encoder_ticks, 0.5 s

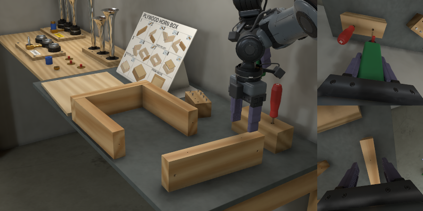R joints 7 49 -54 112 -65 -53 -43, 231 -230 136, 0 0 -100, -25 -97 0, 62. L joints 51 -6 -81 73 -75 -58 144, 423 -130 243, 33 -6 -94, 17 98 0, 46. Torso joints 762. Base. Camera -596 -820 612, 61 69 -40, 75 -66 0
2130,2606,1439,3320,1305,1446,1558,62,2627,1984,1132,2879,1200,1387,3681,46,762,0,0,2048

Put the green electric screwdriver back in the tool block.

2123,2597,1424,3285,1364,1447,1503,62,2621,1984,1126,2874,1215,1385,3676,36,762,0,0,2048
